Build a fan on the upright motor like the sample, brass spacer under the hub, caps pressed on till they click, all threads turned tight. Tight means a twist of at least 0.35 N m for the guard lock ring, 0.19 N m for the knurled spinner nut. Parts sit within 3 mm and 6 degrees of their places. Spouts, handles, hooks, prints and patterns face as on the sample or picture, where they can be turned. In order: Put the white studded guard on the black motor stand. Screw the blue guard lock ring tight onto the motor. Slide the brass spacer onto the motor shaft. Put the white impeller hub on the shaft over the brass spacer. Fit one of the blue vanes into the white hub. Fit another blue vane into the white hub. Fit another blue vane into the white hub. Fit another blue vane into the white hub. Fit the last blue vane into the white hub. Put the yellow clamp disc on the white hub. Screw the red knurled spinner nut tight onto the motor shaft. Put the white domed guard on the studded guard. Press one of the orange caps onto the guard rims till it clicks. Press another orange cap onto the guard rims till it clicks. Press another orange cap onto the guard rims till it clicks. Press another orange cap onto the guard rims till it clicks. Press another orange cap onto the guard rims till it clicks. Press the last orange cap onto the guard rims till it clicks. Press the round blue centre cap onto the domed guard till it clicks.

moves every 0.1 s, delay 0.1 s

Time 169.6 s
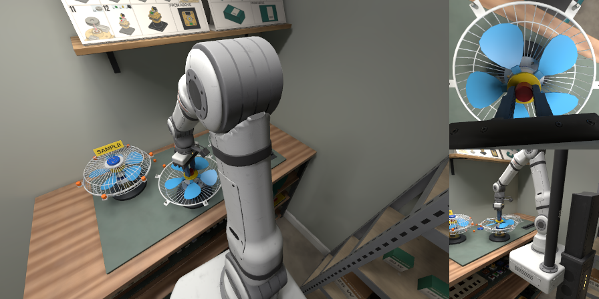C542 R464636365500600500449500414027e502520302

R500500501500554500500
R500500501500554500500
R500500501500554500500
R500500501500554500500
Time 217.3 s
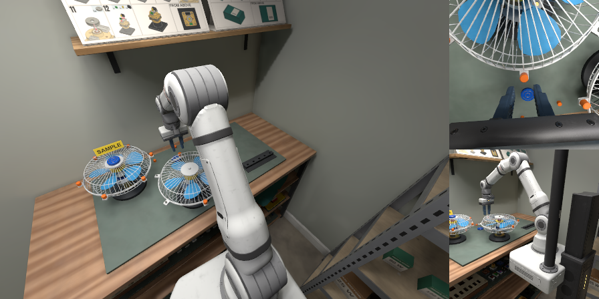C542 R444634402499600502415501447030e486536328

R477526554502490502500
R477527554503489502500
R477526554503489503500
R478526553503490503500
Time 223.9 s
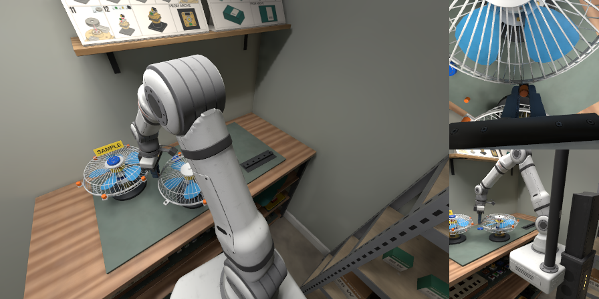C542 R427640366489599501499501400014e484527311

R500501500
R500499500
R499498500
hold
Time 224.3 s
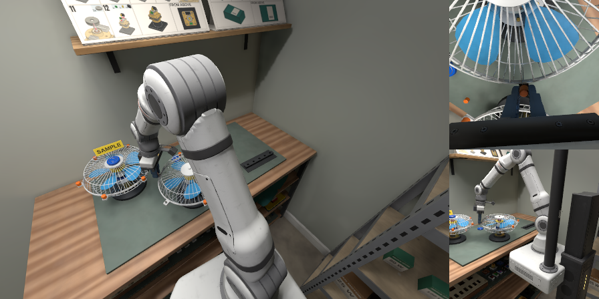C542 R428640366490599500499500400014e485527310

hold
R500500500
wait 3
R500500500500500500510
R500500500500500500509
hold
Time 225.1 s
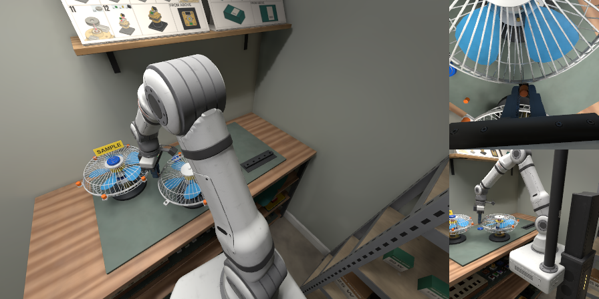C542 R428640366490599500499500400014e485527310

hold
hold
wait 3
R500491500
R499482502500499500507
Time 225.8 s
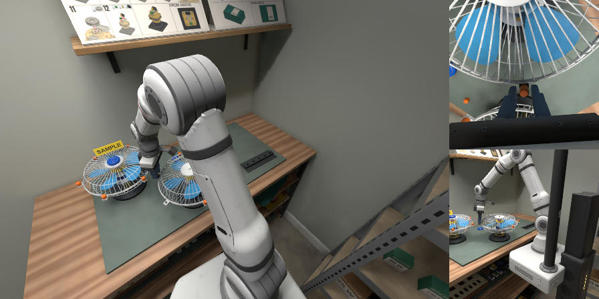C542 R428640366490599500499500400023e485527310

R495475511500493501500
R489473525500486501500
R481479542500478502500
R475488554499471503500
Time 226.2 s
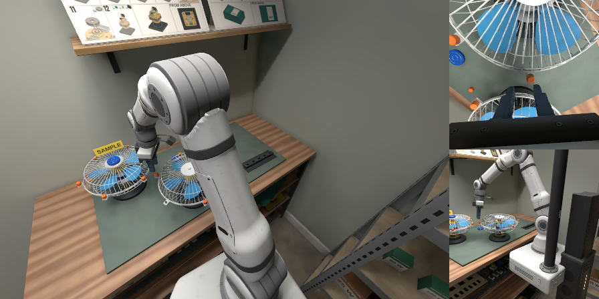C542 R425630371489599500509501400030e486527311

R474496560499467503500
R474501561499467503500
R474512557498468503500
R476526553498471503500
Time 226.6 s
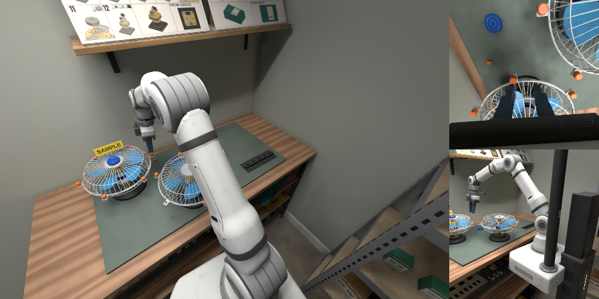C542 R415627395487599492552500415030e476541329

R480542544499476502500
R485552535499481502500
R488553525500485502500
R490549519500489501500
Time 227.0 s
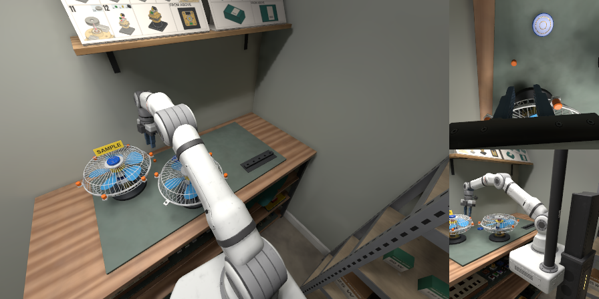C542 R406643414488598484580500440030e466569348

R493537509500494501500
R496526501
R498512498
hold
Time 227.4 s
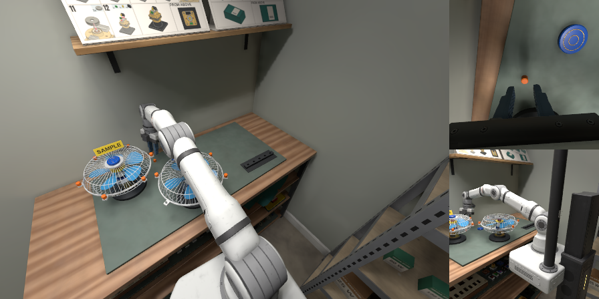C542 R403660419489598482586500449030e462584354

hold
hold
hold
hold
R500507498500499499500
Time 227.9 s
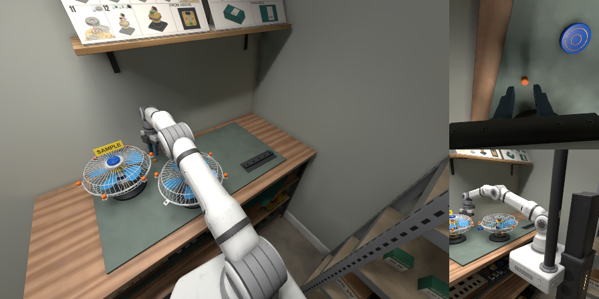C542 R403661419489598483586501448030e462584354

R499515497
R498521496
R498521496
R499517496
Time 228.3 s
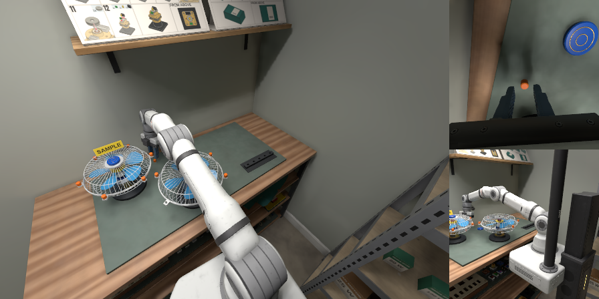C542 R403666418490598482586500449030e461586354

R499511498
R500505499
hold
hold
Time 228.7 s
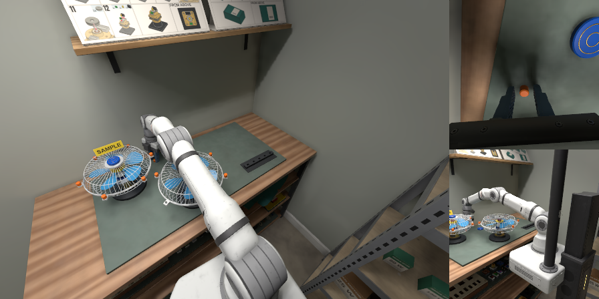C542 R402671417490598482586500449030e460588354

R500500500500500500470
R500500500
hold
hold
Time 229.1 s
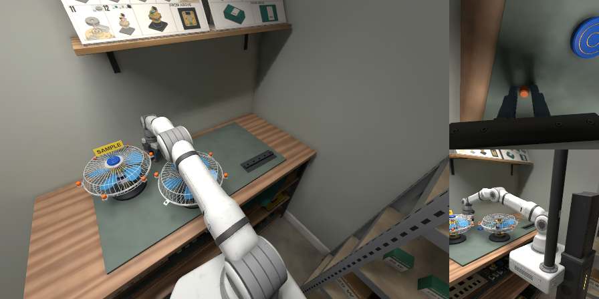C542 R402672417490598482586500449018e460588354

hold
hold
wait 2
R501490501
R503478502
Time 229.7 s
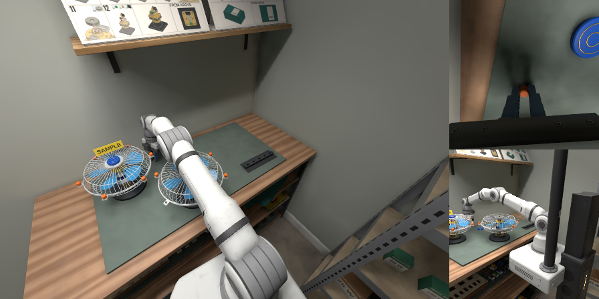C542 R402671417490598482586500449014e460588354

R506463498
R509454490
R512446481
R515443474
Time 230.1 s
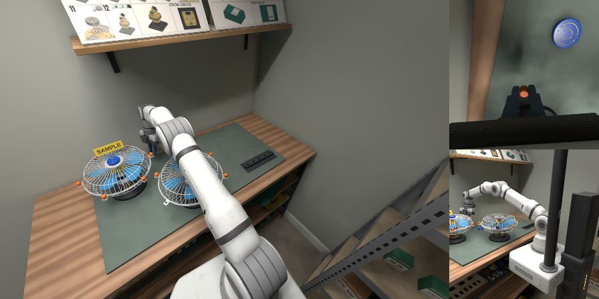C542 R405655414490598483586500449014e463578352

R515443470
R516444469
R518450464
R521458457
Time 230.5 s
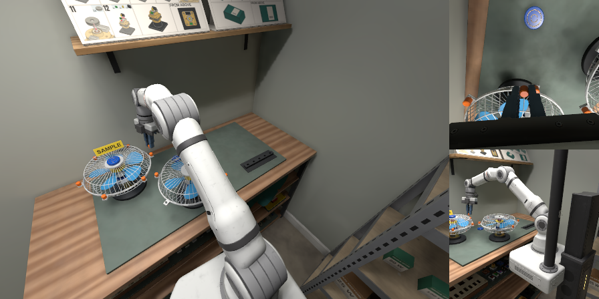C542 R412631402489598483586500449014e470555340

R525473449
R528487444
R530496442
R530499442
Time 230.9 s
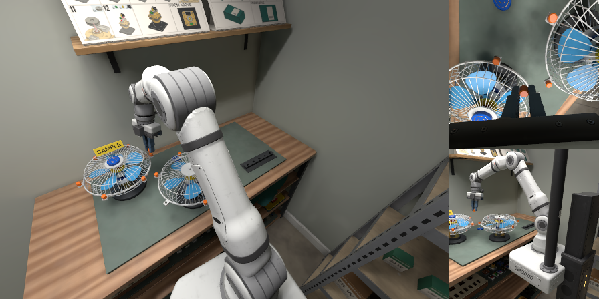C542 R422621380489598483586500449014e481535323

R530501441
R529504441
R529509442
R528513444
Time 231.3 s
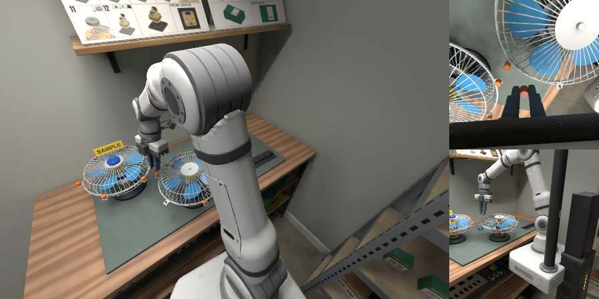C542 R435622355489598483586500449014e493523304

R525516450
R521519459
R513520475
R505517490
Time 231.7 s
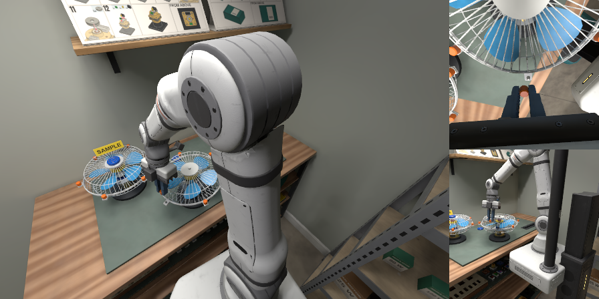C542 R445630335490598483586500449014e503518291

R501511498
hold
hold
R500499500
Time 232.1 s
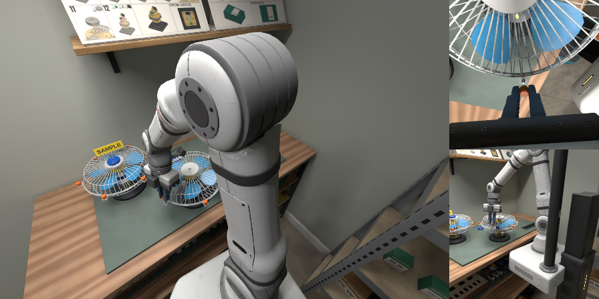C542 R446634334490598482586500449014e502518291

hold
hold
R500505500
R499511500
R499514500
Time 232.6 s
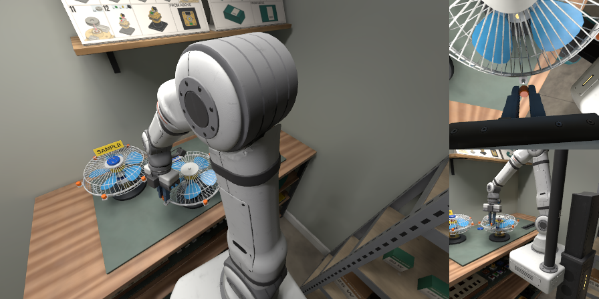C542 R446634334490598482586500449014e502518292

R500513500
R500510500
R500508500
R500508500
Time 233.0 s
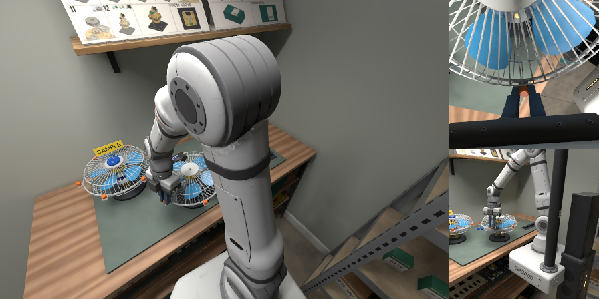C542 R446640334490598482586500449014e499519295

R500510500
R500510500
hold
hold
R500504500
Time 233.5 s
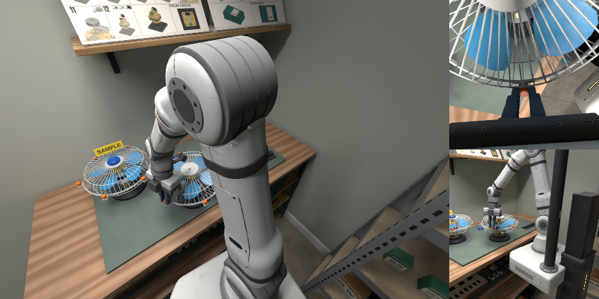C542 R445640334489598482586500449014e498519296

R500499500
R500498500
hold
hold
R500500500
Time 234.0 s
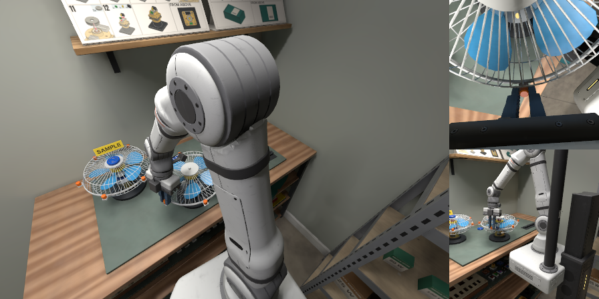C542 R446640334490598482586500449014e499519295

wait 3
R500500500500500500510
R500500500500500500509
hold
hold
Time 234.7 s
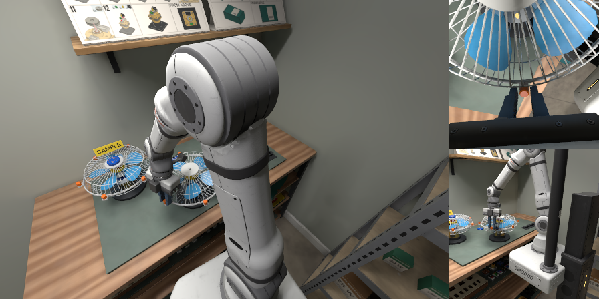C542 R445640334490598482586500449024e499519295

hold
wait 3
R500491500
R500481500500500500540
R500467502
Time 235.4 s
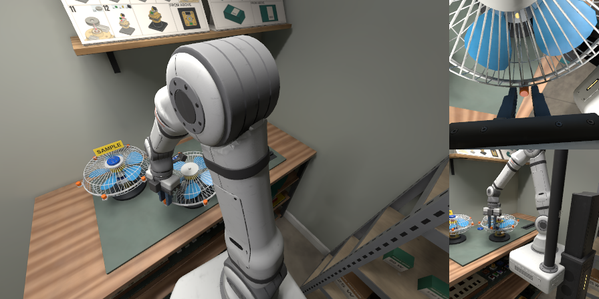C542 R446639334490598482586500449023e500519294

R498459509
R494468532502499498500
R491484556503499497500
R488496570504500497500
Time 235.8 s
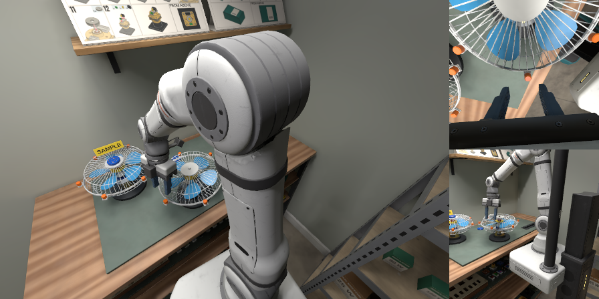C542 R444624340491598484586500450053e503518292

R488500571504500498500
R489500569505499498500
R489501570505499498500
R488504571505500498500
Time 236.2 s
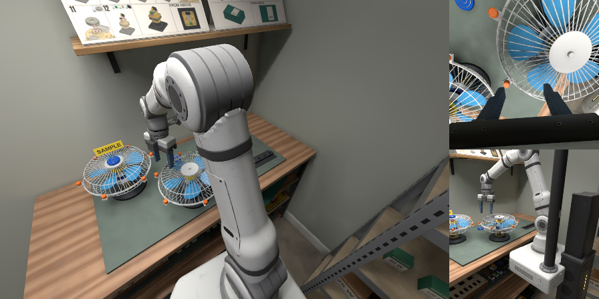C542 R440623369494599489587499450063e493524308

R489509570505500498500
R489522564504500498500
R490536557504500498500
R491549549504499499500
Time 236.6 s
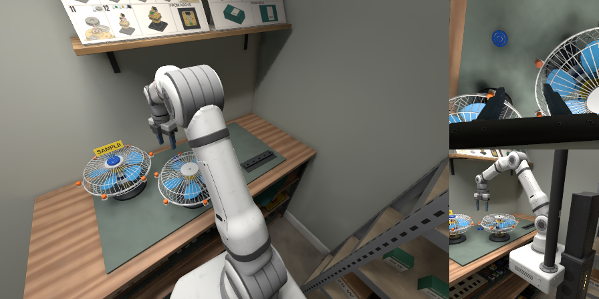C542 R435627398498600495587499451063e483536328

R493555542504499499500
R495555535503500499500
R495550528
R497539516502500500500
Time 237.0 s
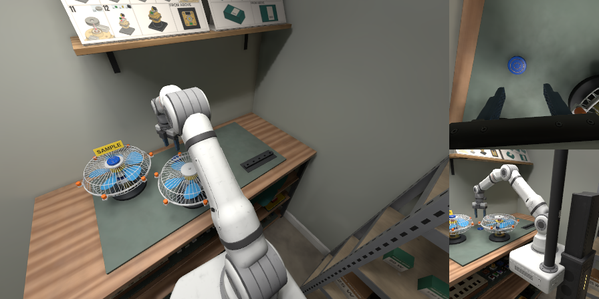C542 R432648417500600499587499451063e476554343

R499527506
R499513500
hold
R500501500
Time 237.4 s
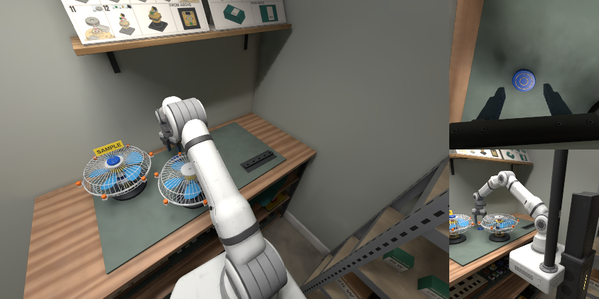C542 R431661421500600500587500451063e473561349

hold
R500501500
R500508500
R500515500
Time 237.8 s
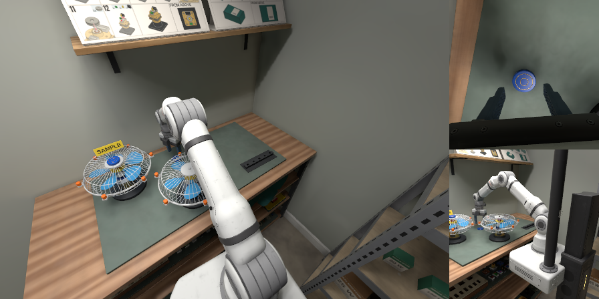C542 R431661421500600500587500451063e473562349

R501520500
R501521500
R500518499
R500512499
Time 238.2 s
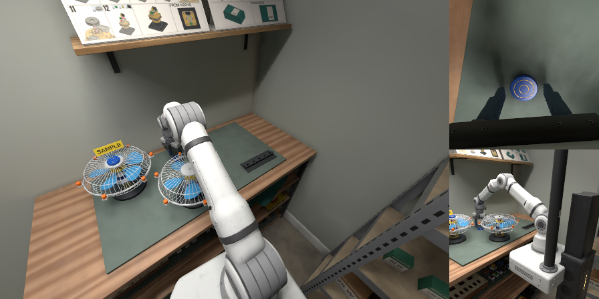C542 R431670421500600500587500451063e472565350

R500506500
hold
hold
R500499499500500500460
R500499499500500500460
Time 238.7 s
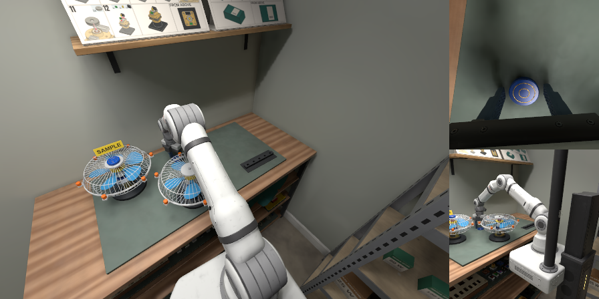C542 R431672421500600500587500451063e472567351

R500499500500500500460
R500500500500500500460
R500500500500500500490
R500500500500500500490
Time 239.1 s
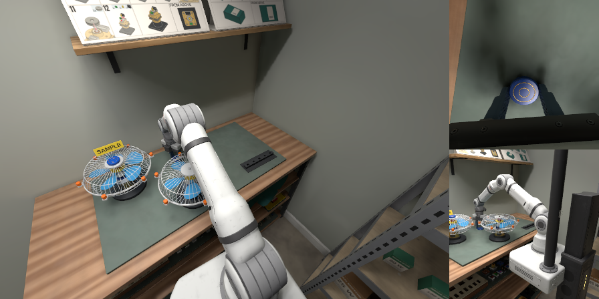C542 R431672421500600500587500451048e472567351

R500500500500500500490
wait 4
R500490500
R500478498
R501464490
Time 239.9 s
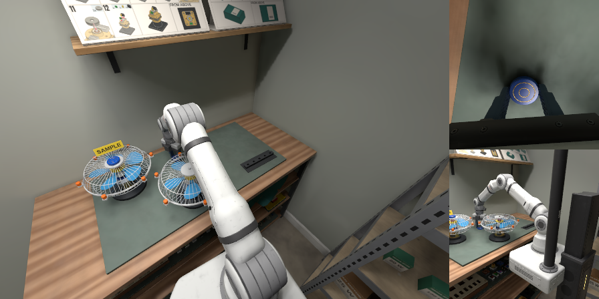C542 R431670421500600500587500451047e472566351

R502455481
R503450470
R504449462
R505449458
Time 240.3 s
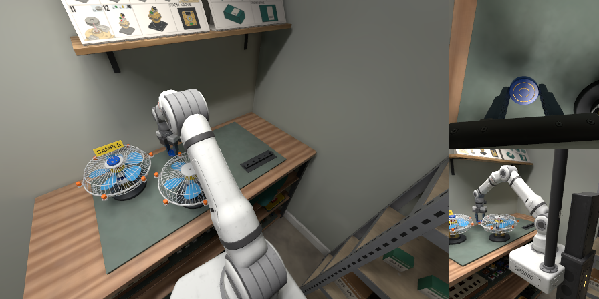C542 R432651411500600501587500451047e475553342

R505450458
R506450457
R509452457
R520461456
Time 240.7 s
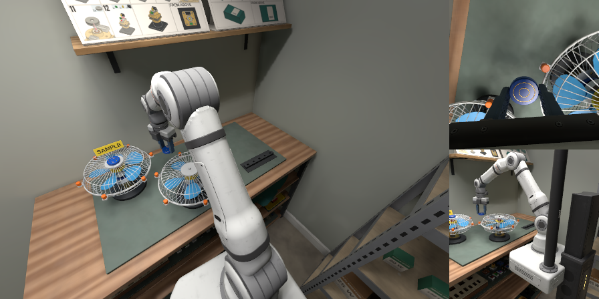C542 R435629393500600501587500451047e483535325

R533472456
R545485458
R551495461
R548502466
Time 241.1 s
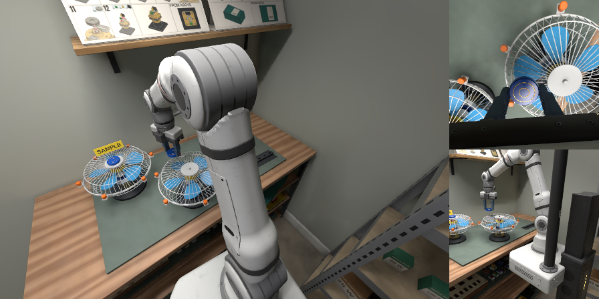C542 R450619375500600501587501451047e495523307

R541505472
R526511483
R512514493
R503511498
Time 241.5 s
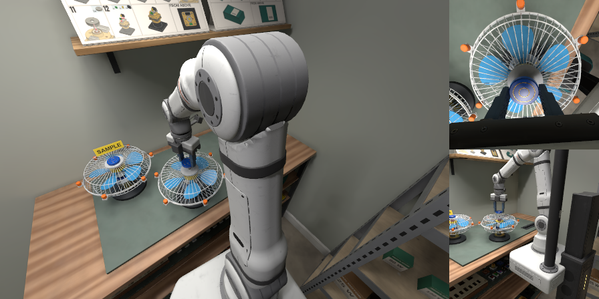C542 R464622365500600500587500451047e505518295

hold
hold
hold
R499504501
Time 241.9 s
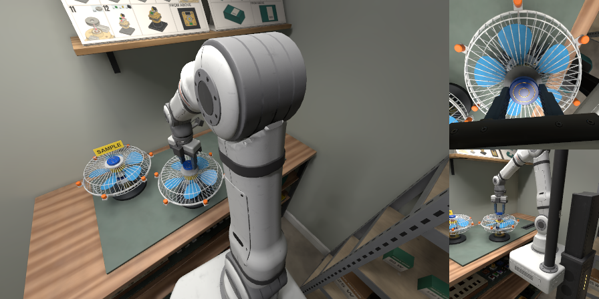C542 R464624365500600500587500451047e505518296

R499508501
R499511500
R500511500
R500509500
